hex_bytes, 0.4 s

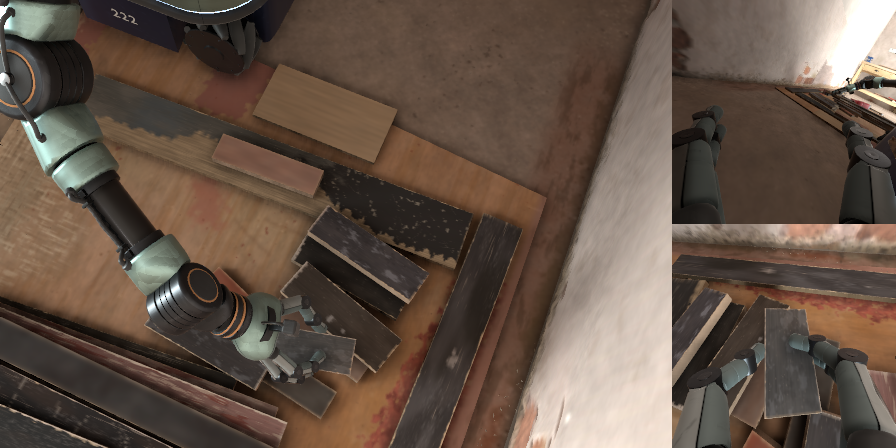R 3 994 165, 68 72 -12, -19 1 -98, 35, tips 0 -28 145, 12 13 143, -12 36 147. L 237 958 1007, 22 7 -97, -92 -32 -23, 126, tips 0 75 145, 12 -74 147, -12 -74 147. Camera 1085, 3 94 33, 100 -3 0

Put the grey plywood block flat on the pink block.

8004EE74A76A70376CD378007C881380083580E80080F802800800801800800800000800800800800800800800800800
